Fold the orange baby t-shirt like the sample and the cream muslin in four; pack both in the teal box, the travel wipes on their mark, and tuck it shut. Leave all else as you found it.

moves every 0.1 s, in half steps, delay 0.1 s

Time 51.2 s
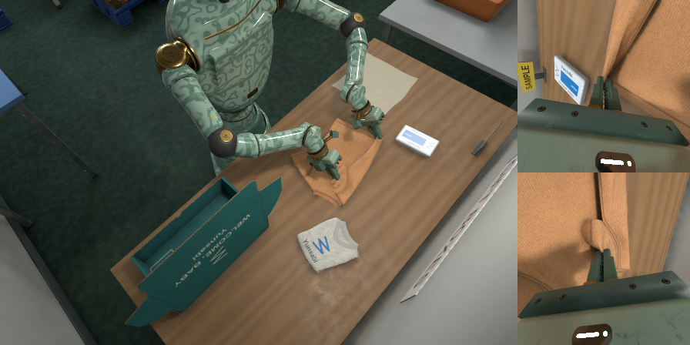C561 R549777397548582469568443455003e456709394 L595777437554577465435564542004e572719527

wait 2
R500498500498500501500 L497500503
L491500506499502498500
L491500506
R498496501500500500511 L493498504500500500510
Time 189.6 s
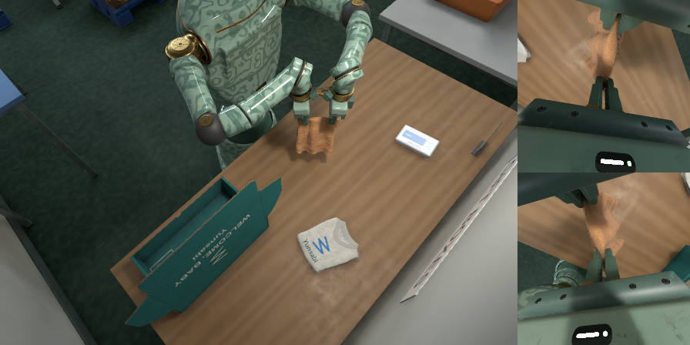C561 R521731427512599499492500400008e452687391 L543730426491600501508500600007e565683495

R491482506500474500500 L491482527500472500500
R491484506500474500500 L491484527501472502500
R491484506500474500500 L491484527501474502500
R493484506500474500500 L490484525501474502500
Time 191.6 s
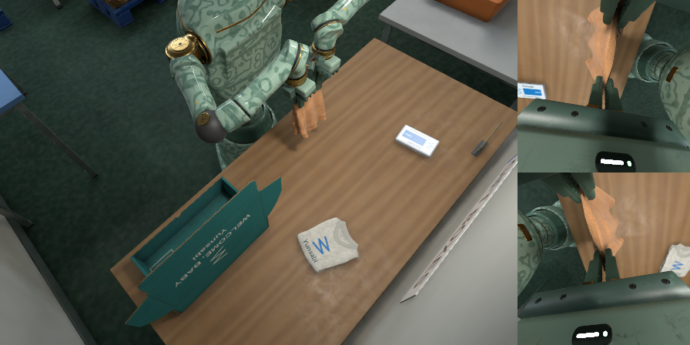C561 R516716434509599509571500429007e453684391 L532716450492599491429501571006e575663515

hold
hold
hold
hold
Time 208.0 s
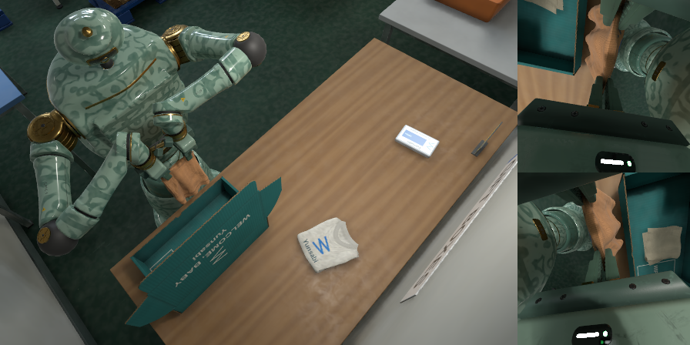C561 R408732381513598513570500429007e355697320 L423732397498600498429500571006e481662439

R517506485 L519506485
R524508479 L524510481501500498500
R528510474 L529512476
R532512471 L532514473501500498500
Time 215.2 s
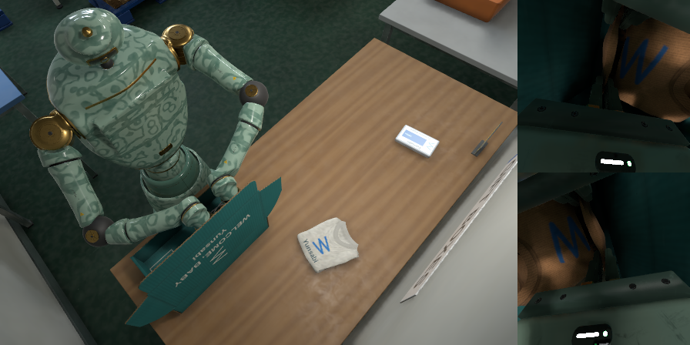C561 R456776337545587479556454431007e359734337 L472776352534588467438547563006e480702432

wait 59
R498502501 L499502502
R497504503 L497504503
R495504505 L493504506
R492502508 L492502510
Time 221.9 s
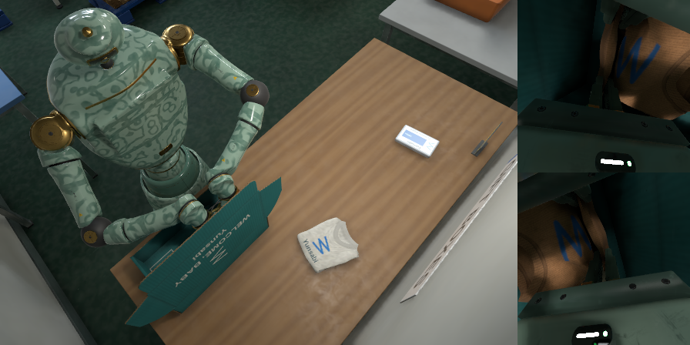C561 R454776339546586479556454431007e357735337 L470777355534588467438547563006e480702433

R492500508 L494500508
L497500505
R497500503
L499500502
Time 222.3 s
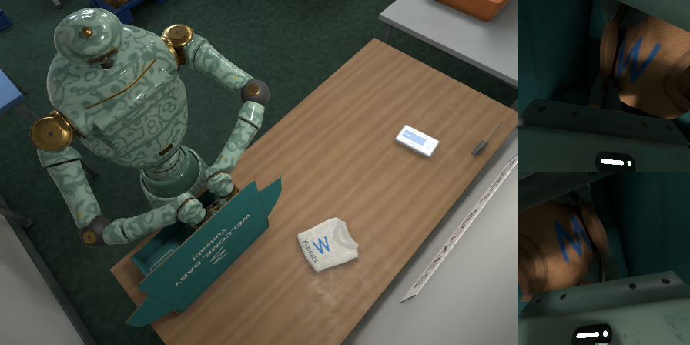C561 R453776340546586479556454431007e356735337 L469777356534588467438547563006e481702434

hold
hold
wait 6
R500498500500502500509 L500498500500498500509
R500494500501502502515 L500494500500498500516
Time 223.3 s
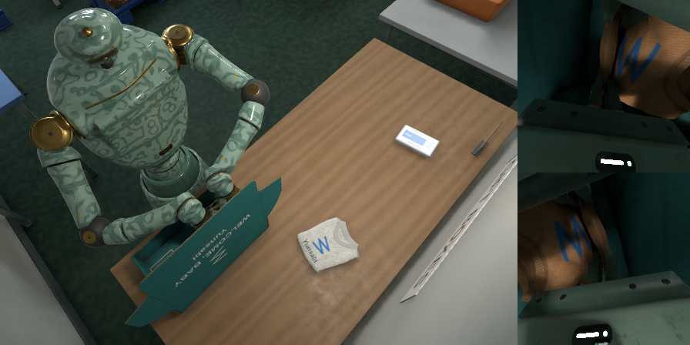C561 R453776340546586479556454431010e356735337 L468777356534588467438547563006e481702434

R500492500 L501492498501500502500
R502492499502500501500 L501492498
R503492497502500501500 L503492497502500501500
R505492495 L505494495
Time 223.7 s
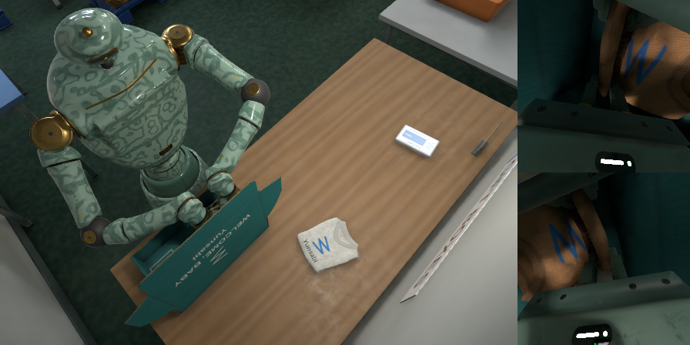C561 R453775340545587480556455430022e357735336 L469775356533589468437546563022e481701434

R508494492 L508494492498500499500
R510496489497500497500 L510494491
R512494491495500495500 L510492491495500495500
R510492491495502495500 L510492489494500493500
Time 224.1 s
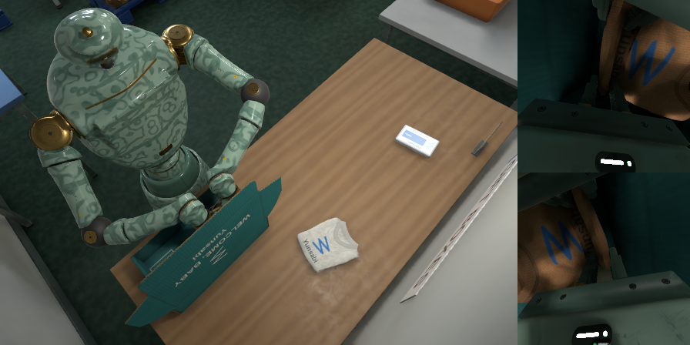C561 R455774338545587479555454431022e358734336 L471774354534588467438547563022e481701433

R508486492 L508488490
R507482494 L507482494
R501472498502498501500 L502472499503500503500
R497464503508498506503 L497462505508500508500
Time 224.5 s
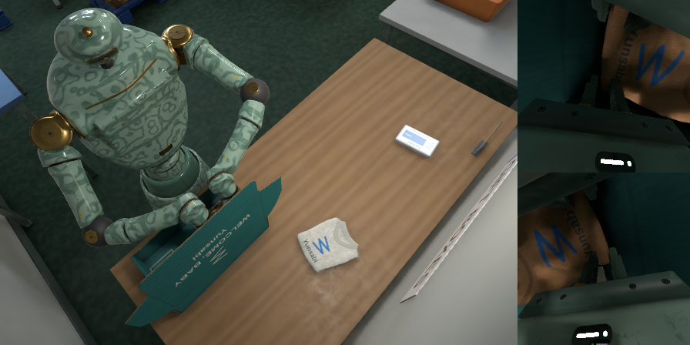C561 R457771337546586477554452431022e360733336 L472771352536587466439550562022e481700433

R488452511514496513500 L488450511514500515500
R484444519517494518500 L484442517517500518503
R479440522522494521500 L479438522522500521500
R477436525522494521503 L475436523525500523504
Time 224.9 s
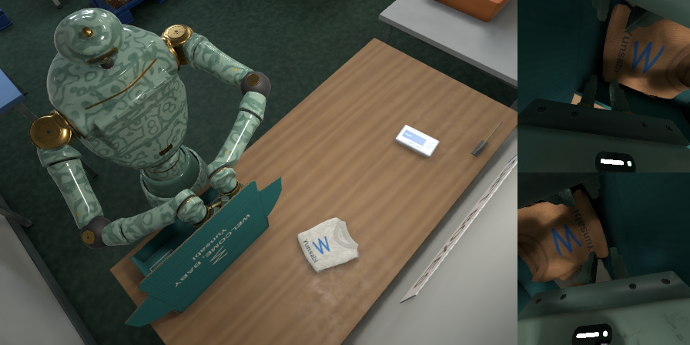C561 R454760339538592488561465429025e362727333 L470760355526593475434536566025e482693434

R477440523520494520500 L475440523522500519500
R478446520517496518500 L479448522517500516500
R484460517514498515500 L484460517514500513500
R491472513511498510500 L488472511511500510500
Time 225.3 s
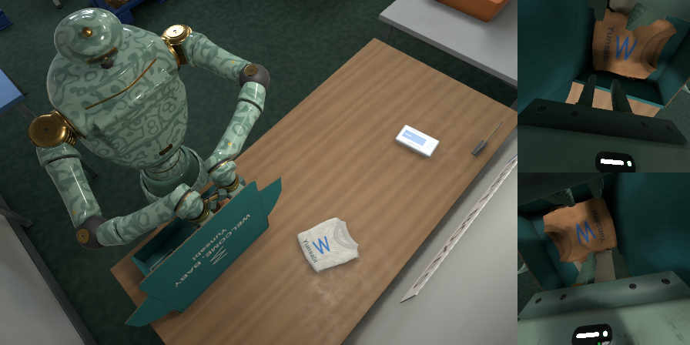C561 R449748343525597502567484427028e366717330 L465748359512599488430517570028e482685433

R495486505 L493486506
R496494501501500502503 L499494502501500502503
R498498501500500500500
L500500500
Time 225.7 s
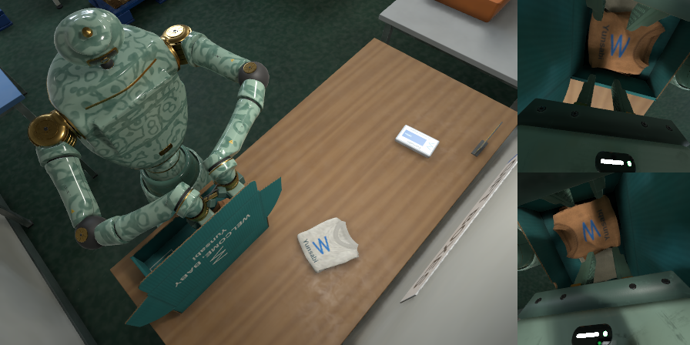C561 R448746344522597505568488427031e368713329 L464746360509599492430512570031e482683433

hold
hold
hold
hold
B500505500
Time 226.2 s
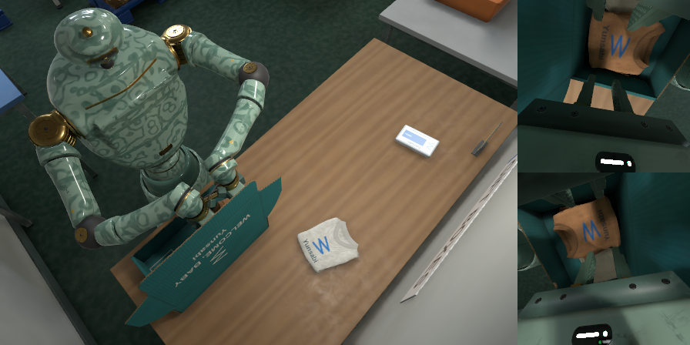C561 R449746344522597505568488428031e367713329 L464746360509599492430512570031e482683433

B500514500
B500525500
B500535500
B499542500
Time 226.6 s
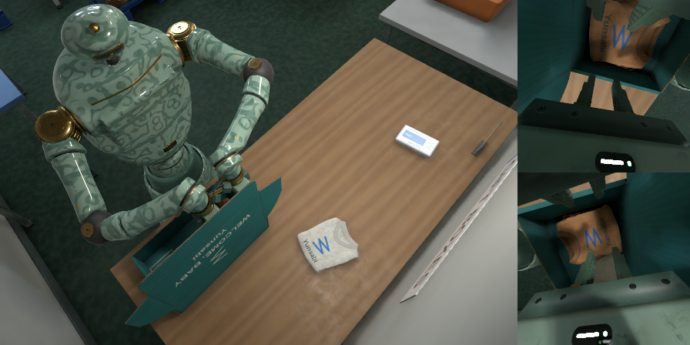C561 R454746349523597506568488427031e371713333 L469746365509599492430512570031e486683437

B499549500
B500555500
B500559500
B500562500
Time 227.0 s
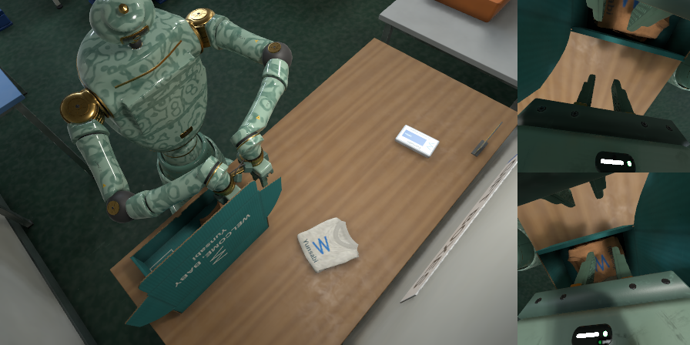C561 R469746365523597506568488428031e386713347 L485746381509599492430512570031e500683452

B499562500
B499561500
B499558500
B500554500
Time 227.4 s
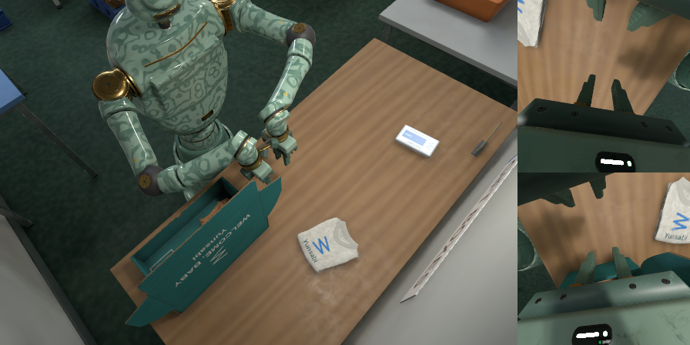C561 R488746385522597505568488428031e404713366 L504746400509599492430512570031e519683471

B500547500
B500540500
B500531500
B500522500
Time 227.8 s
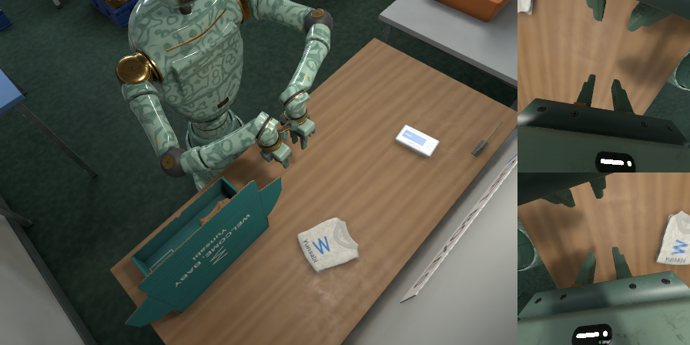C561 R502746399522597505568488428031e419713381 L517746414509599491430512570031e533683486

B500512500
B500504500
B503504500
B507509500
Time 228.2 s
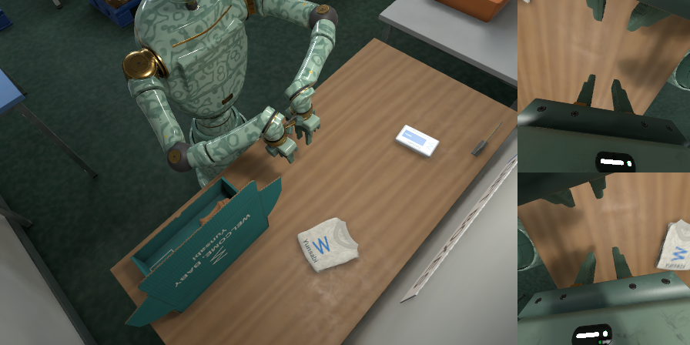C561 R505746402522597505568488428031e424713386 L521746417509599492430512570031e538683490

B510515500
B513519500
B515523500
B518526500
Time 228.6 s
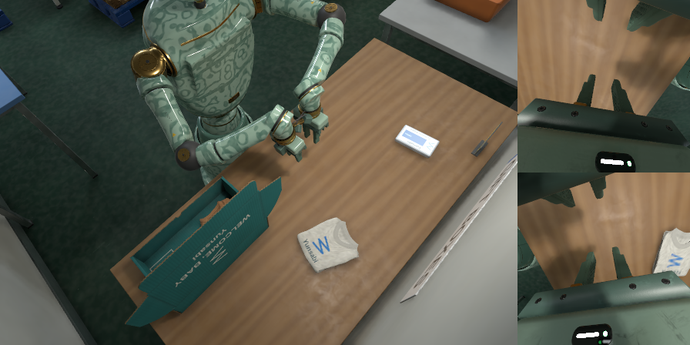C561 R513746403522597505568488428031e430713387 L529746419509599492430512570031e544683491

B520529500
R502500501 B521531500
B522532500
B522532500
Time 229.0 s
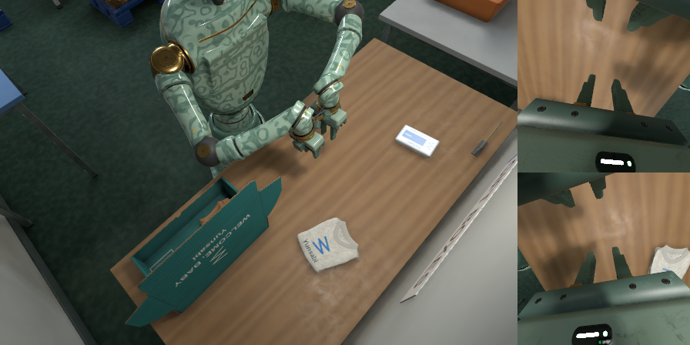C561 R528746406522597505568488427031e445713390 L544746422509599492430512570031e559683494

B521531500
B520530500
B519528500
B517525500
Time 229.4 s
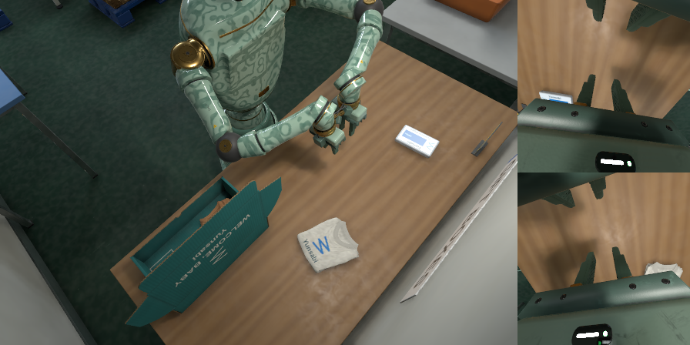C561 R544746409522597505568488428031e461713393 L560746425509599492430512570031e575683497

B514521500
B511517500
B508512500
B505507500
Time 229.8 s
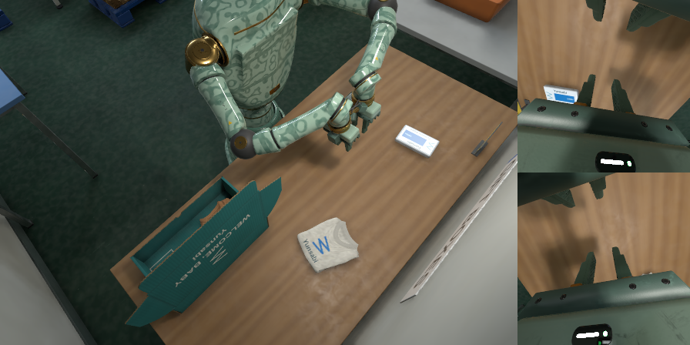C561 R554746411522597505568488427031e472713395 L570746427509599492430512570031e586683500

hold
hold
hold
hold
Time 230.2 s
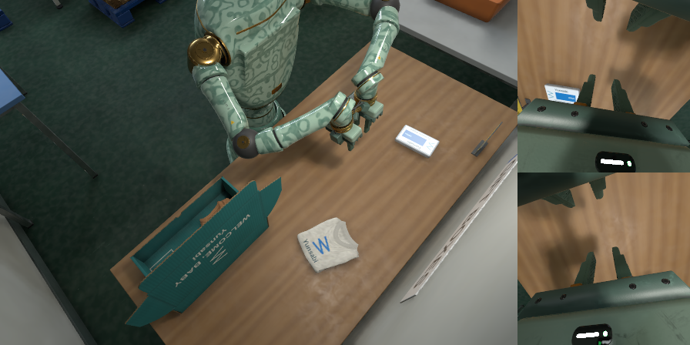C561 R555746411522597505568488428031e474713396 L571746427509599492430512570031e588683500

hold
L507498502500506500503
L514498505502512499508
L523500508504518499500
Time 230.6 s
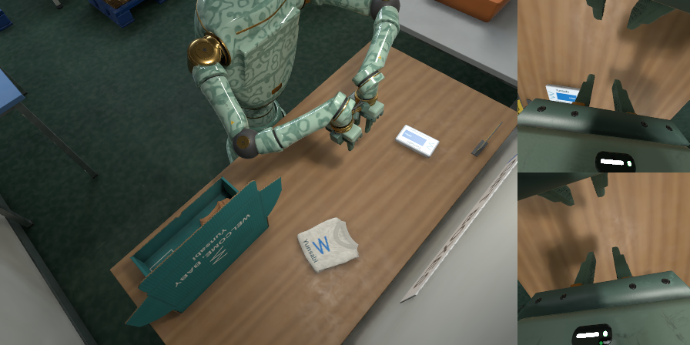C561 R555746411522597505568488428031e474713396 L572746427509599492432512572038e588683500

L529502509503522497508
L538502511505528497500
L542500512506532498508
L544502511506534498500
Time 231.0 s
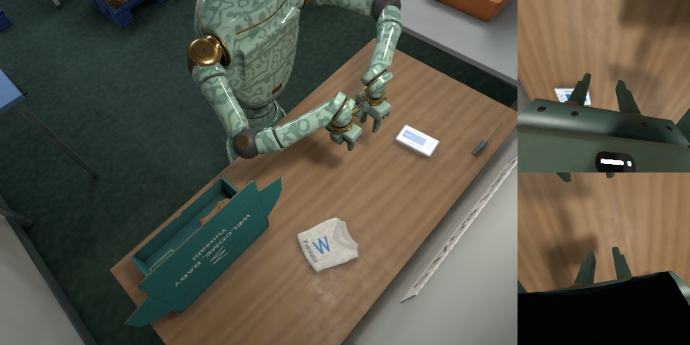C561 R555746411522597505568488427031e474713396 L579746429509599494447510584054e590685502

L547504513507534496508
L546504511507534496500
L544502509505534497508
L544504509505534497500
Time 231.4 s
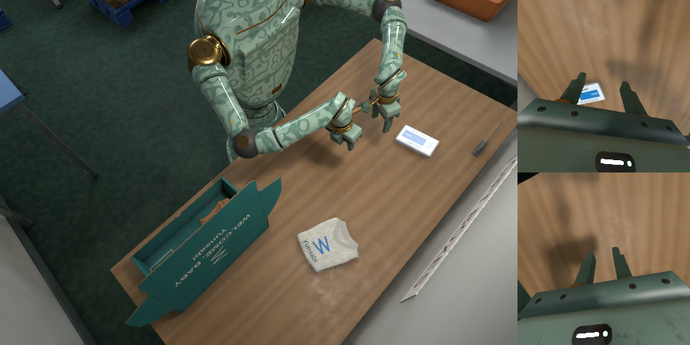C561 R555746411522597505568488427031e474713396 L588747431509600496467506594063e592688505

L546506509505534497506
L543506507503536497500
L543508507501536496506
L545510507498534494500
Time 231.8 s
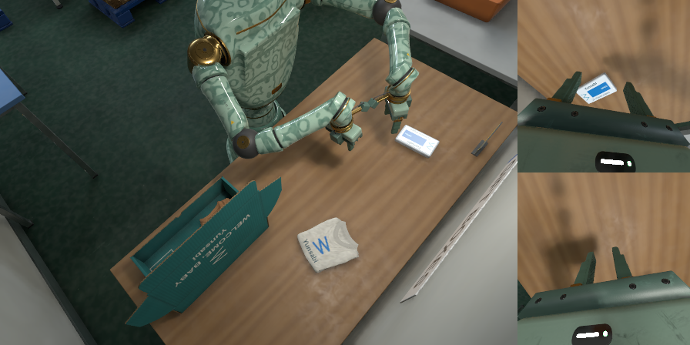C561 R555746411522597505568488427031e474713396 L599749433510599497496503600082e593691507

L543512507499534496506
L543514507499534496500
L543514505498534494506
L545518505500534494500
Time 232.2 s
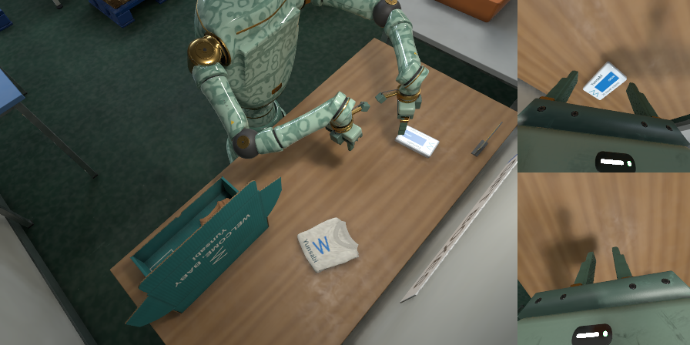C561 R555746411522597505568488427031e474713396 L608752435512599494522503598094e594695510

L544518503501536496507
L542522503499536496500
L544522503499534496504
L540522502499530496500
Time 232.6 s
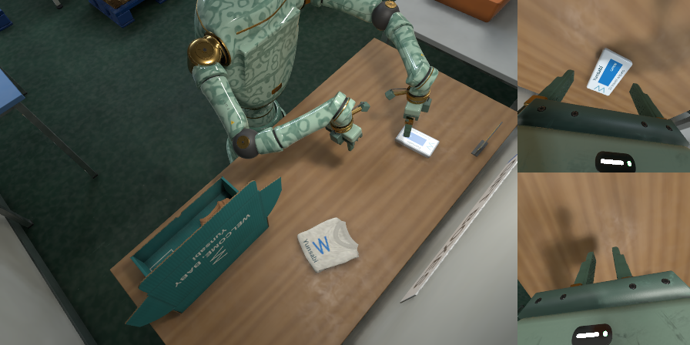C561 R555746411522597505568488427031e474713396 L618756436512599491547502588105e595699511

L533516500499526496500
L525512502499520496500
L517508502499514496500
L509504502499508498500
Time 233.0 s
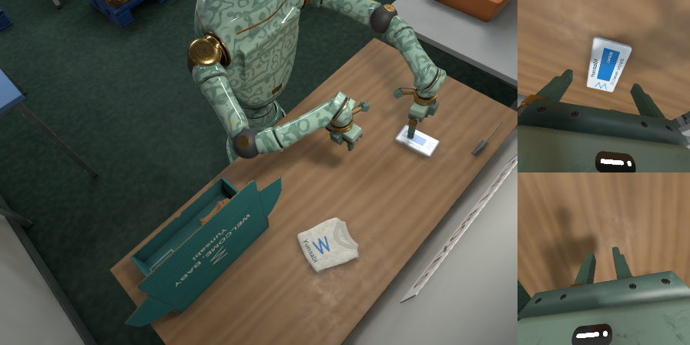C561 R555746411522597505568488427031e474713396 L625760436512599489562501579106e594701510

hold
hold
hold
L502504499
L506512498
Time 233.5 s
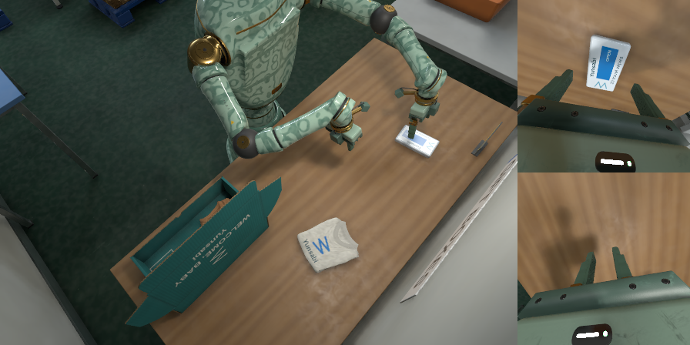C561 R555746411522597505568488427031e474713396 L625761436513599488564501577106e594702510

L507520496500498500500
L511526495
L511534495501498498500
L511538495501498498496
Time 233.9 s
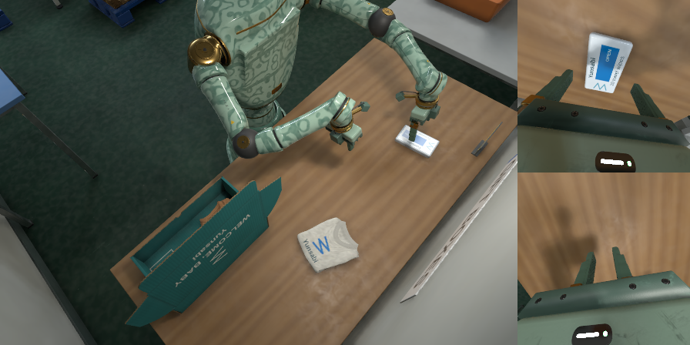C561 R555746411522597505568488427031e474713396 L627765435512599489563501578106e592704507

L509540496
L507540494499498498497
L505536497
L503532497
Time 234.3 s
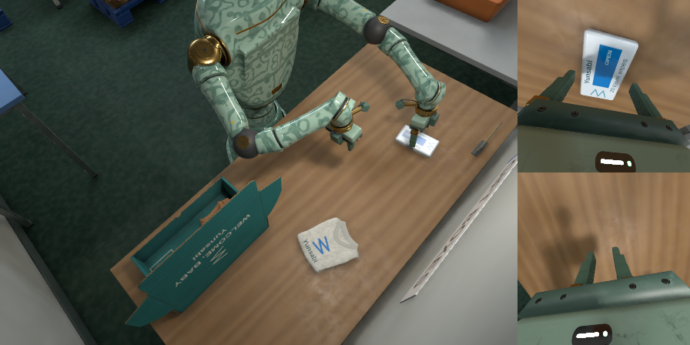C561 R555746411522597505568488427031e474713396 L629774434514599490562500579099e587707502

L502526499
L499516498
L500506500
hold
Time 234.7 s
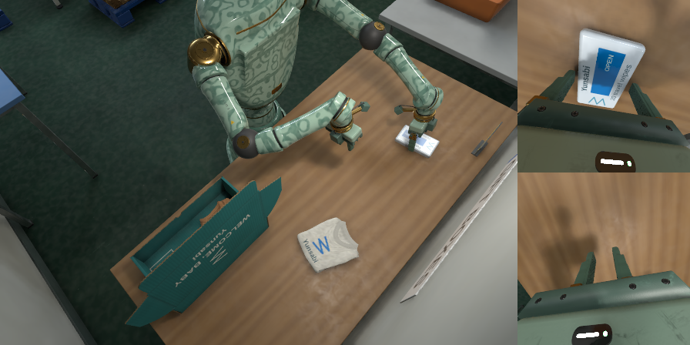C561 R555746411522597505568488428031e474713396 L630780434514598490562500579099e584709499

hold
L498498501500500500497
hold
L500500500500500500497
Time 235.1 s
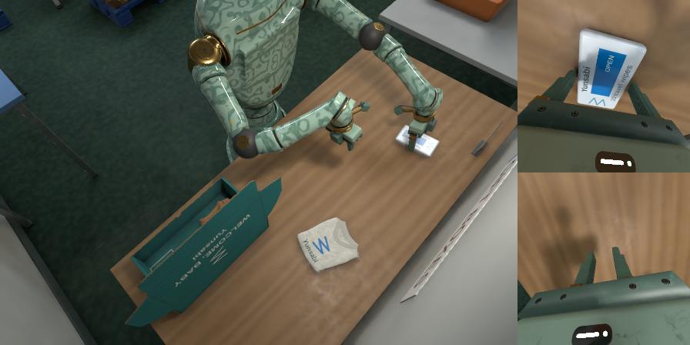C561 R555746411522597505568488428031e474713396 L630780434514598490562500579096e583709499

hold
L498498501500500500497
hold
L501498502500500500497
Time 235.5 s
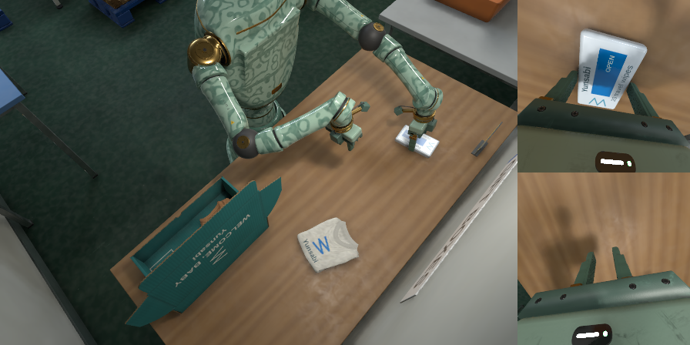C561 R555746411522597505568488427031e474713396 L630780434514598490562500579090e583709498

hold
L500498500498500501497
hold
L499500502500500500497
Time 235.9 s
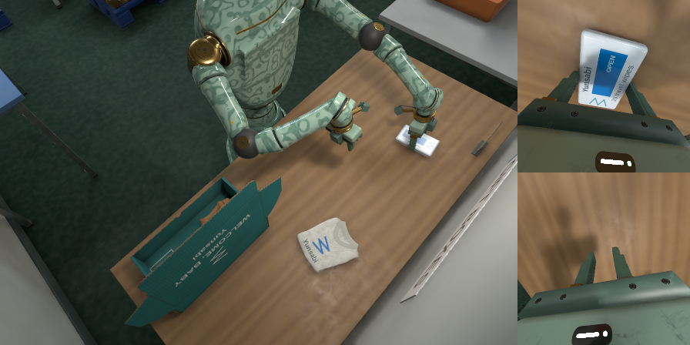C561 R555746411522597505568488427031e474713396 L630780434514598489562500579085e583709498

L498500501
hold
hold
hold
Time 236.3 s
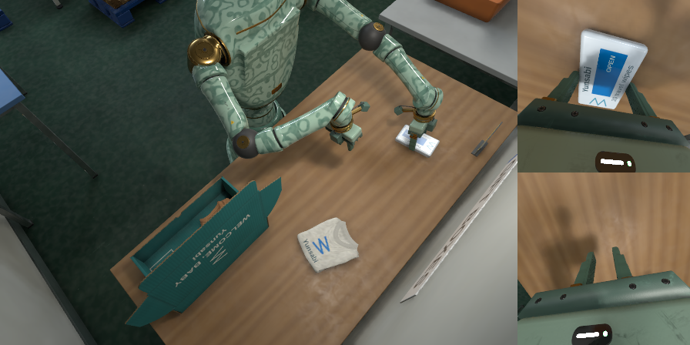C561 R555746411522597505568488428031e474713396 L630780434514598489562500579085e583709498

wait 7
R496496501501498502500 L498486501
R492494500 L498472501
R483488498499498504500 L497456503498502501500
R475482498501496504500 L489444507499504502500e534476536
